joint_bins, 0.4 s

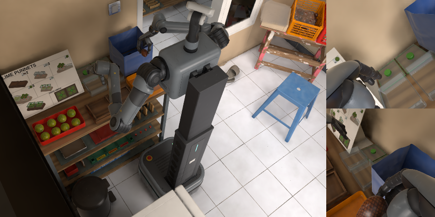R joints 37 47 -49 120 65 -70 46, 456 -14 241, -47 22 -86, 81 51 -31, 33, tips 17 22 123, 26 74 124, 6 69 123, -14 43 57. L joints -16 42 -9 128 21 -66 30, 464 317 189, 0 -1 -100, -100 -2 0, 96, tips 17 13 122, 29 -106 123, 6 -107 125, -18 -107 121. Torso joints 863. Base. Camera -754 814 1726, 43 -37 -82, -57 -82 7

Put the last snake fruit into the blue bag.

138 114 129 116 107 114 190 46 127 129 128 128 128 128 128 128 128 128 128 128 128 128 128 128 128 128 128 255 128 128 128 128 128 128 128 128 128 128 128 128 128 128 128 128
